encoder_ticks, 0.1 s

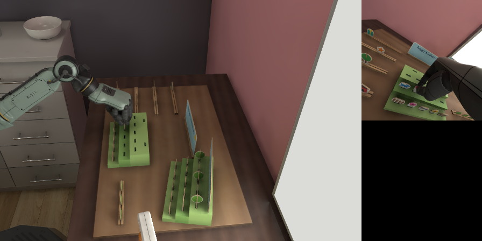R joints 32 -2 120 -18 -78 25, 472 -298 81, 9 -10 -99, 51 -85 13, 0, tips 20 49 148, 23 64 150, 8 54 76, -14 51 68. Torso joints 719. Base. Camera -143 -947 797, 65 43 -63, 58 -82 3
2409,2028,3415,1842,1165,2337,0,20,49,148,23,64,150,8,54,76,-14,51,68,719,0,0,2048

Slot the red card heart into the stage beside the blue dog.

2409,2028,3414,1841,1166,2337,0,21,59,144,24,54,145,8,54,75,-14,51,68,719,0,0,2048
